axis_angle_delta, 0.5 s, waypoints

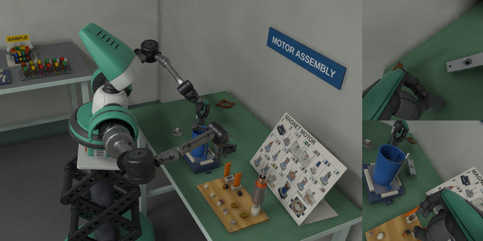R 481 -256 171, 0 0 -100, 64 77 0, 25, tips 15 27 124, 23 67 126, 6 67 126, -10 40 66, -21 39 59. L 495 161 101, 0 0 -100, -91 -42 0, 4, tips 16 -38 123, 20 -57 125, 6 -57 125, -10 -41 57, -21 -41 52. Base. Camera 75 -1472 1161, 16 83 -54, 99 -17 3

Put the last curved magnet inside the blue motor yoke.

right position: 0.0 0.0 0.0; thumb: 0.0 0.0 0.0; index: 0.0 0.0 0.0; middle: 0.0 0.0 0.0; ring: 0.0 0.0 0.0; little: 0.0 0.0 -0.1
left position: 0.0 -0.1 11.3; rotation: -0.01 0.04 -1.00 0.5; gripper: 0.0; thumb: 0.3 -3.7 -2.2; index: 0.0 2.1 -1.0; middle: -0.1 1.9 -1.2; ring: -0.1 -0.2 -0.1; little: 0.0 -0.1 -0.1
base: 0.0 0.0 0.0
